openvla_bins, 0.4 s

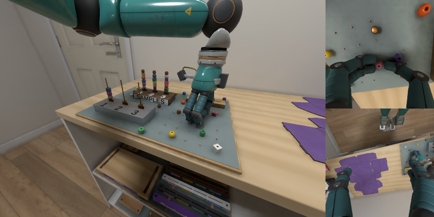R 292 -189 -64, 0 88 48, -83 -27 49, 126, tips 0 -75 146, 12 74 147, -12 74 147. L 106 33 314, -3 90 44, 68 -30 67, 15, tips 0 17 129, 12 -15 131, -12 -15 131. Base. Head 34 29. Camera 191, 0 -88 -48

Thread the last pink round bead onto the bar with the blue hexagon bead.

128 128 128 128 128 128 255 128 128 128 128 128 128 128 128 128 128 130 129 128 128 128 12 128 124 128 128 132 128 128 132 128 128 128 128 128 128
